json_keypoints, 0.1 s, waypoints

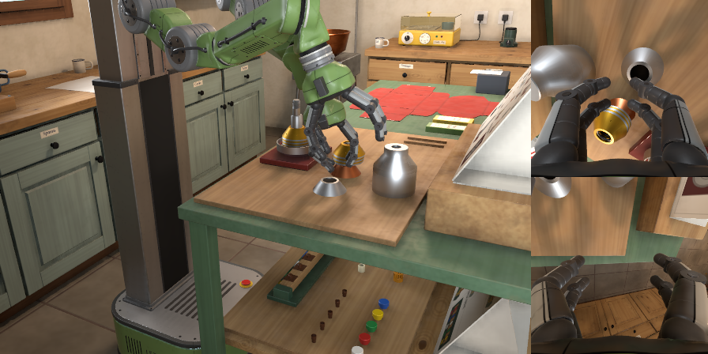R 668 -302 183, 40 7 -92, 90 16 40, 97, tips 18 -57 146, 18 57 147, -18 56 147, -18 -56 147. L 583 -136 74, 29 13 -95, -89 -34 -31, 26, tips 19 21 146, 18 -21 147, -18 -21 147, -18 21 146. Base. Camera 974 -1160 481, -46 80 -38, 87 49 -3
{"right": {"points": [620.6, -310.5, 292.8, 615.4, -311.6, 159.3, 721.1, -292.8, 206.6], "thumb": [18.4, -56.7, 146.4], "index": [18.4, 56.6, 146.9], "middle": [-18.4, 56.3, 146.8], "ring": [-18.4, -56.3, 146.8]}, "left": {"points": [548.4, -151.0, 187.8, 562.4, -143.4, 66.7, 603.0, -127.6, 81.1], "thumb": [18.7, 21.3, 146.5], "index": [18.4, -20.6, 146.5], "middle": [-18.4, -20.8, 146.6], "ring": [-18.4, 20.7, 146.5]}, "base": [0.0, 0.0, 0.000]}

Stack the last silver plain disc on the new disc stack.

{"right": {"points": [620.1, -309.2, 293.4, 615.2, -310.5, 160.0, 720.5, -291.6, 207.2], "thumb": [18.4, -56.9, 146.4], "index": [18.4, 57.0, 146.9], "middle": [-18.4, 56.7, 146.7], "ring": [-18.4, -56.7, 146.8]}, "left": {"points": [547.8, -154.0, 175.0, 561.5, -148.5, 53.6, 603.1, -133.1, 68.0], "thumb": [18.7, 21.5, 146.7], "middle": [-18.4, -20.1, 146.4], "ring": [-18.4, 20.0, 146.2]}, "base": [-0.2, 0.0, 0.000]}
